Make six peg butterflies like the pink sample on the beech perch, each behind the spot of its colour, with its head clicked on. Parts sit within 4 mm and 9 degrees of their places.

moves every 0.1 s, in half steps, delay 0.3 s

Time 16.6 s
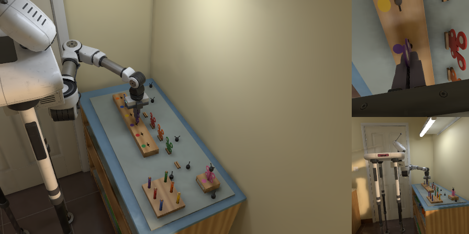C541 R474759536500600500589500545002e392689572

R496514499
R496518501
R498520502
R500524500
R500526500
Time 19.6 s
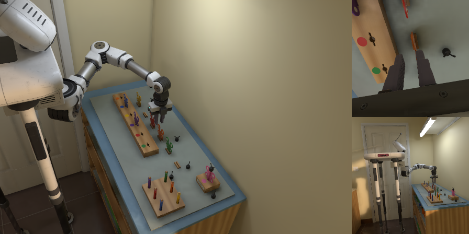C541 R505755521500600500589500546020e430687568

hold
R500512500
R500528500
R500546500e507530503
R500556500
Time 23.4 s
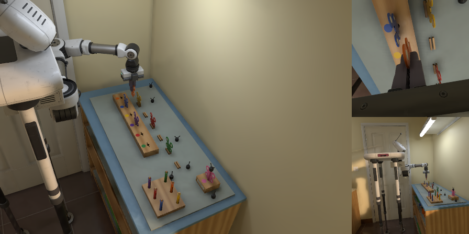C541 R460740573501600499589500545002e371687566

R443548565
R466572538
R487578516
R500568502
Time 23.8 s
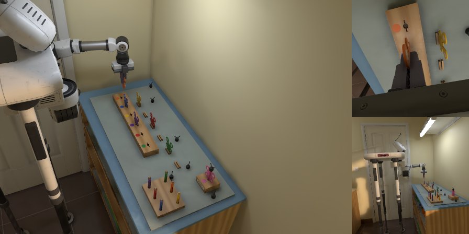C541 R447744588501600499589500545002e361691562

R500550500
R500526500
hold
hold
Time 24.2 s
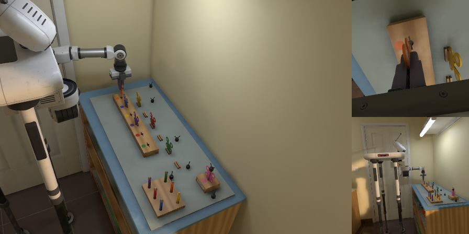C541 R445758590500600500589500545002e360698563

hold
R500508500
R500516500
R500522500
R502520500
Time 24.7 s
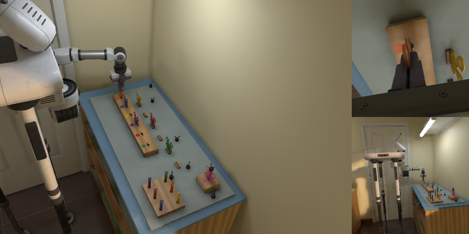C541 R445759590501600500589500545002e360699563

R500524500
R500528500
R500520500
hold
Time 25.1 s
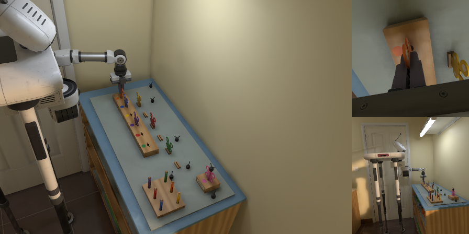C541 R446764590501600500589500545002e360701563

hold
R500500500500500500518
hold
hold
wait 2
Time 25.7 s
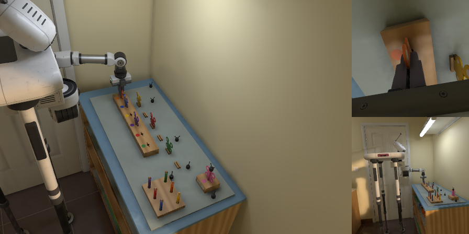C541 R446766590501600500589500545002e360702563

hold
R500496500
R500480500
R500460498
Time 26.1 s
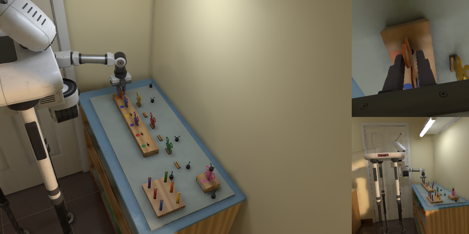C541 R446766590501600500589500545020e360702563

R507432497
R517416497
R556436492
R592472487
